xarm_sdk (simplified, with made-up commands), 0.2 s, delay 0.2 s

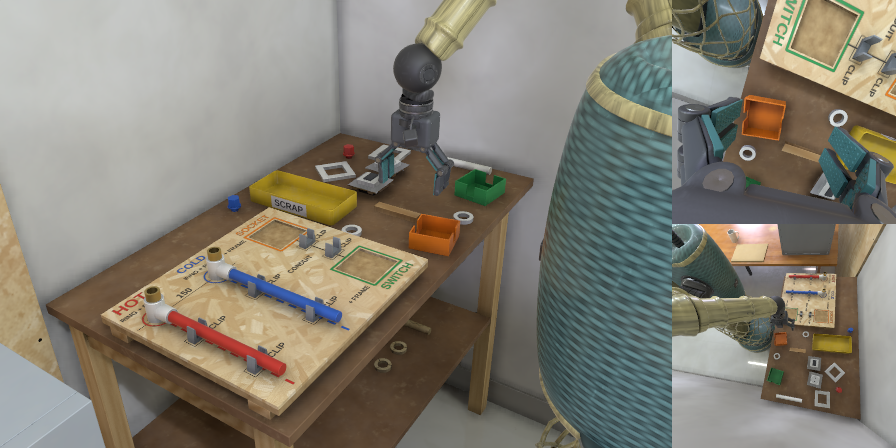R 533 -245 153, 1 0 -100, 100 5 1, 104. Base. Camera 10 809 739, 48 -72 -50, -84 -54 -3
arm.set_servo_cartesian([532.6, -244.5, 153.3, 179.7, 0.0, 93.1])
arm.set_gripper_position(793)
base.move(0.0, 0.0, 0.0)

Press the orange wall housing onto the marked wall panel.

arm.set_servo_cartesian([502.8, -285.3, 83.7, 180.0, 0.7, 99.2])
base.move(0.1, 0.0, 0.0)
